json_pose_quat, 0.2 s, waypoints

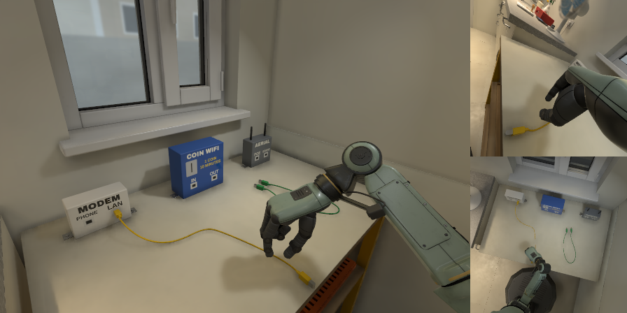R 388 125 65, 4 17 -98, 46 87 17, 11, tips 20 34 149, 21 77 151, 8 52 90, -13 48 80. Base. Camera 102 434 472, 77 -49 -40, -53 -85 3
{"arm": {"position": [0.388, 0.125, 0.065], "rotation": [0.000, 0.235, 0.968, 0.087], "gripper": 0.011, "thumb": [0.020, 0.034, 0.149], "index": [0.021, 0.077, 0.151], "middle": [0.008, 0.052, 0.090], "ring": [-0.013, 0.048, 0.080]}, "base": [0.000, 0.000, 0.000]}

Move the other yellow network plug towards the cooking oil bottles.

{"arm": {"position": [0.381, 0.118, 0.063], "rotation": [0.027, 0.165, 0.984, 0.065], "gripper": 0.012, "index": [0.020, 0.077, 0.150]}}
